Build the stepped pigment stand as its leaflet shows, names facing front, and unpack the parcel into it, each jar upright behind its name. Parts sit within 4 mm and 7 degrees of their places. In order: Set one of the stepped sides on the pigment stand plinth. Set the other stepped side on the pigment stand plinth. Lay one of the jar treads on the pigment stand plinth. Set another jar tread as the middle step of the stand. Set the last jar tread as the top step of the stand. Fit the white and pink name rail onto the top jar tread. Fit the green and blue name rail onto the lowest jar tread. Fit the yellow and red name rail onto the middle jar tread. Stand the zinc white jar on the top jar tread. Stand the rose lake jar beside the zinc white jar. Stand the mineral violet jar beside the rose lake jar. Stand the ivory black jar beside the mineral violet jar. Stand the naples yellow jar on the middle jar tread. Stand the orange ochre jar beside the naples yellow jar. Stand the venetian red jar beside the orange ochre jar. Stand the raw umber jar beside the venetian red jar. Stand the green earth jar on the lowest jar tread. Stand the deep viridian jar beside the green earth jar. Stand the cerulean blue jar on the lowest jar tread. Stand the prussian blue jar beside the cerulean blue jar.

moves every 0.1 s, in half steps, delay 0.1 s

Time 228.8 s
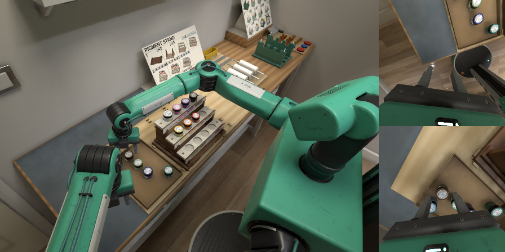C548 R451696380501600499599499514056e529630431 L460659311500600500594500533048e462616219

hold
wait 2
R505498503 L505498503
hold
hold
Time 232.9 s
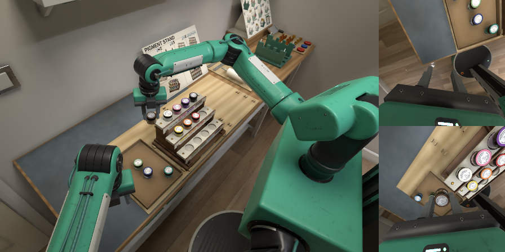C548 R480656399500600499598500521037e559609454 L460659312500600500594500533048e462616219

R592474556499494497500
R592480556499494497500e590502544
R594488557501494498500e597504541
R595496556500492500500
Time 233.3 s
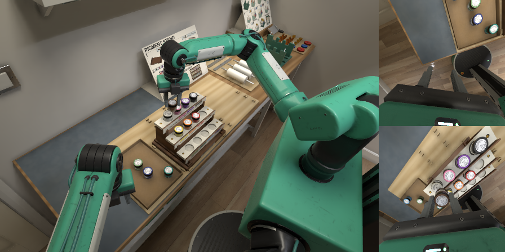C548 R500650412500600499597500526037e579609464 L461659312500600500594500533048e462615219

R595506556498492499500
R592518556499494497500
R585536552501494498500
R575554546
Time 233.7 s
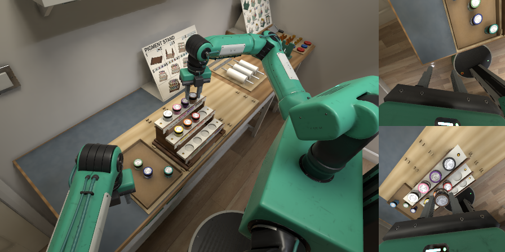C548 R520653424500600499595500531037e601616471 L461659312500600500594500533048e462616219

R556574532501496498500e569536510
R533584518 L501498498
R516572508
R506554501
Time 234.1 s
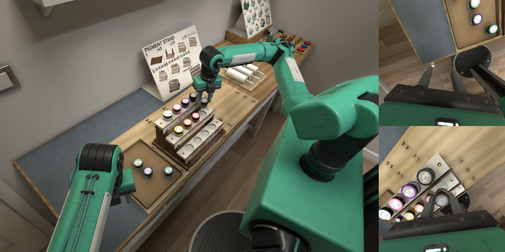C548 R530670431501600500594499533037e612624472 L461659312500600500594500533048e462615219

R501530498
R501512498
R501502498
R501500498
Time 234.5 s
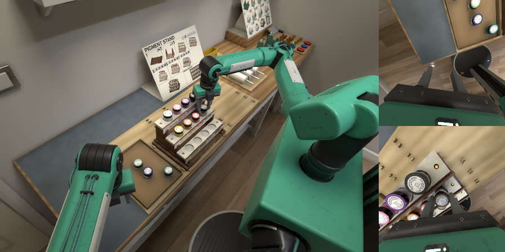C548 R530676431501600500594499533037e613626472 L461659312500600500594500533048e462615219

R501500498
hold
hold
hold
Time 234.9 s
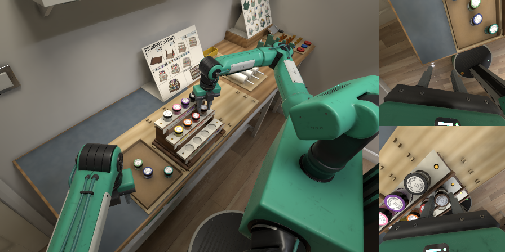C548 R530676431501600500594499533037e613626472 L461659312500600500594500533048e462615219

hold
hold
R501498498
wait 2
R501508498
R501514498
R501512498
R501508498499500502511
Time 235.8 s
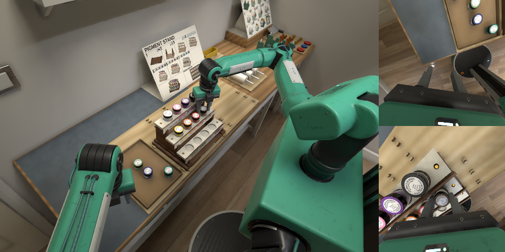C548 R530679431501600500594499533037e612627473 L461659312500600500594500533048e462615219

hold
hold
hold
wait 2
R501482498
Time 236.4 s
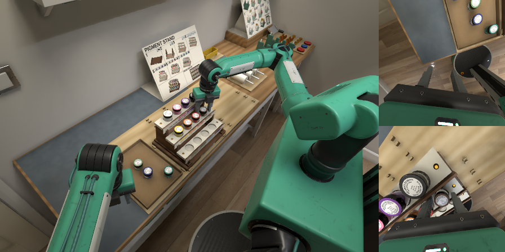C548 R530679430501600499594500533048e613627473 L461659312500600500594500533048e462615219

R501462498
R499434494e486474496
R492412490500500500508e477462495
R472410473e450456493
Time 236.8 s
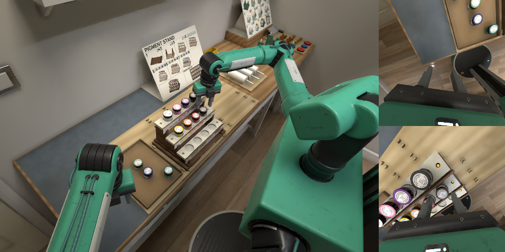C548 R529666430500600499594500533048e611622472 L461659312500600500594500533048e462615219

R451426454500498500500
R435448441
R427468436501498498500
R422484431
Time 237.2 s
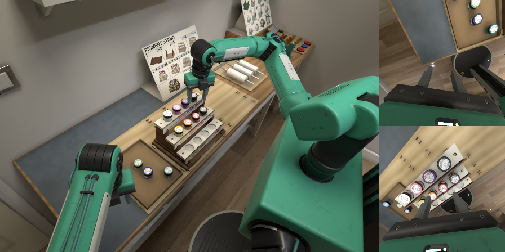C548 R515654418501600500594499534056e591614469 L461659312500600500594500533048e462616219

R422496429500498500500e396476467
R423508430499496502500
R422516431
R422524431499498502500
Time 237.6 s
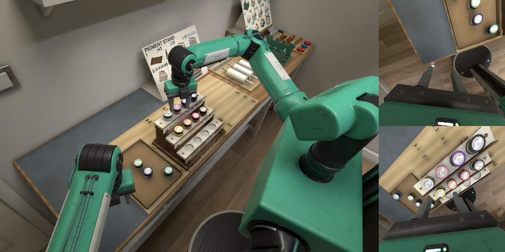C548 R500654404502600500593499536056e574610463 L461659312500600500594500533048e462616219

R424530432
R427538436499498502500e415508450
R428544437
R432550439501498503500
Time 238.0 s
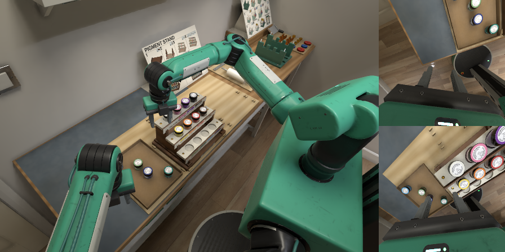C548 R481663387502600499593499537056e550612449 L461659312500600500594500533048e462615219

R434558443
R440566449499498502500
R447576453499498502500
R456584464
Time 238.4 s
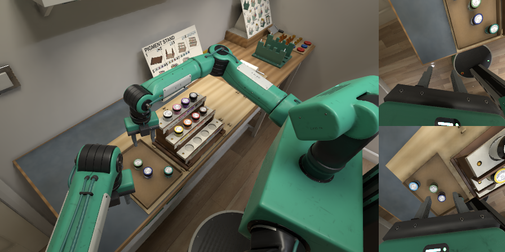C548 R467678375502600499592498539056e536620438 L460659312500600500594500533048e462615219

R469586474501498503500
R484574488
R497554498
R502530501
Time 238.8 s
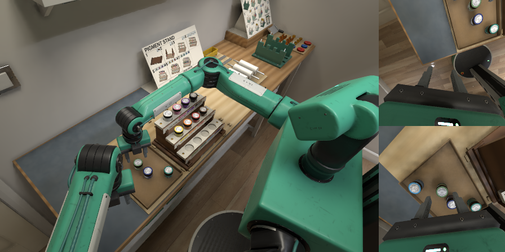C548 R462694371501600500592499539056e531628433 L460659312500600500594500533048e462615219

R503512502
R503504502
R502502501
hold
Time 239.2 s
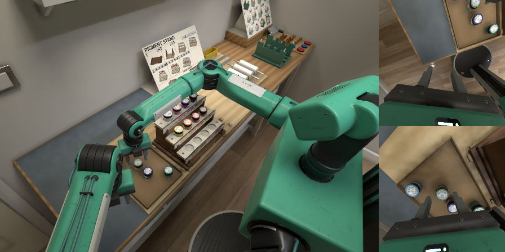C548 R462696371501600500592499539056e531629433 L461659312500600500594500533048e462615219

hold
R504498500
hold
hold
R502508501
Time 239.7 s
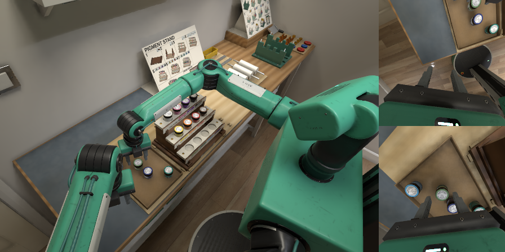C548 R462696371501600500592499539056e531629433 L461659312500600500594500533048e462615219

R502518501
R503526499
R503526502
R503518502
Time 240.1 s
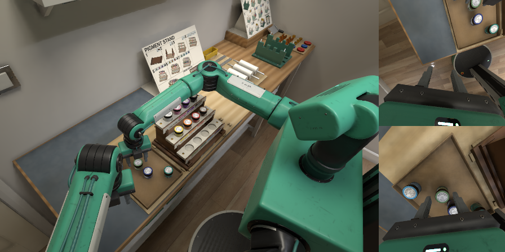C548 R462701371501600500592499539056e531632433 L460659312500600500594500533048e462615219

R502508501
hold
hold
R503498499500500500460
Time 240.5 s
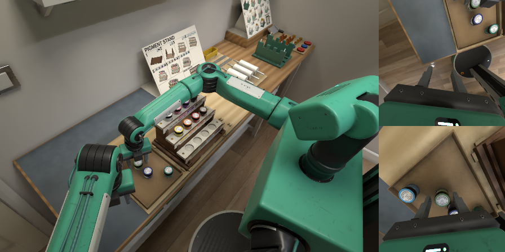C548 R462703371501600500592499539056e531633433 L460659312500600500594500533048e462615219

R503498499500500500460
R502498501500500500460
R503498502500500500490
R504498500500500500490
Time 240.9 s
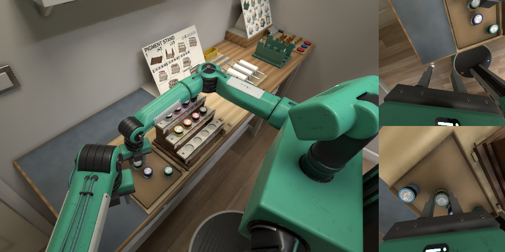C548 R462703371501600500592499539037e531633433 L460659312500600500594500533048e462615219

R503498499500500500490
hold
R502498501
hold
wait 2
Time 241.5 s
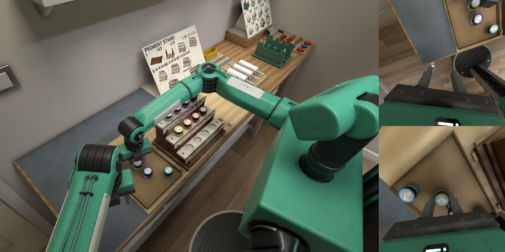C548 R462703371501600500592499539037e530633433 L460659312500600500594500533048e462615219

hold
hold
R503498502
hold
R503498502
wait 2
R504482500
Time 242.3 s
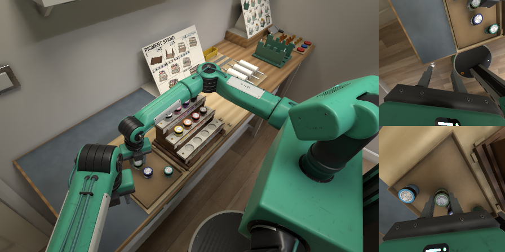C548 R463703371501600500592499539037e531633433 L460659312500600500594500533048e462615219

R506462501e503474502
R519434507
R536414510500498500500
R553410516
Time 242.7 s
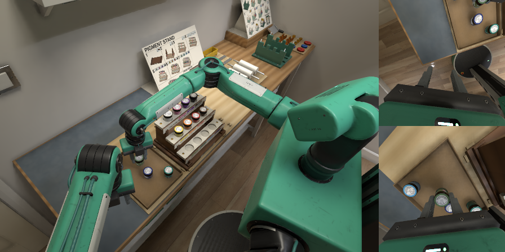C548 R466690373501600500592499540037e534625436 L460659312500600500594500533048e462616219

R566418522498496499500
R574426524498494499500
R582432527
R589440527501496498500
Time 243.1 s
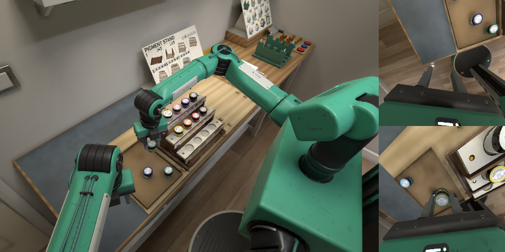C548 R482673378500600499590500543037e545616446 L460659312500600500594500533048e462616219

R593450529501494498500
R598464532501494498500
R600480533498494499500e577492547
R594508530498494499500
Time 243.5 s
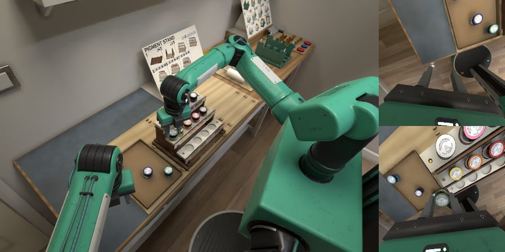C548 R502665385500600499588500547037e561613457 L460659312500600500594500533048e462616219

R583538525499496497500
R557570518501498498500
R531586510501498498500
R512576503
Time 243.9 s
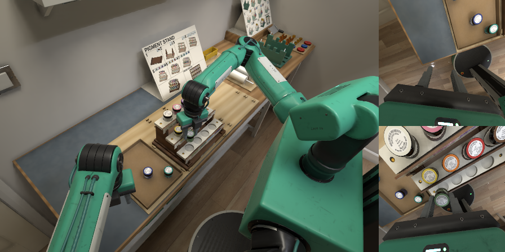C548 R515679389501600500587499549037e570620463 L461659312500600500594500533048e462616219

R504554500e498524503
R503530499
R503510499
R503502499
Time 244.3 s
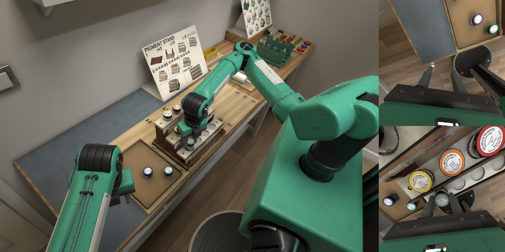C548 R515687389502600500587499549037e570624463 L461659312500600500594500533048e462615219

R503502499
hold
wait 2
R501500498
R501504498
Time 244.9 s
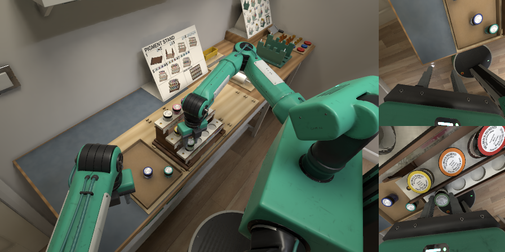C548 R515687389501600500587499549037e569624463 L461659312500600500594500533048e462615219

R501508498
R503510499499500502500
R503510499
R502508501500500500515
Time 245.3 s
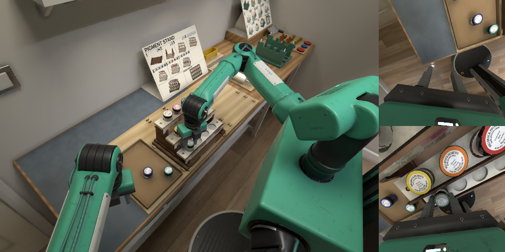C548 R515690388501600499587500549037e569626464 L461659312500600500594500533048e462615219

R502504501
hold
hold
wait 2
R503482499
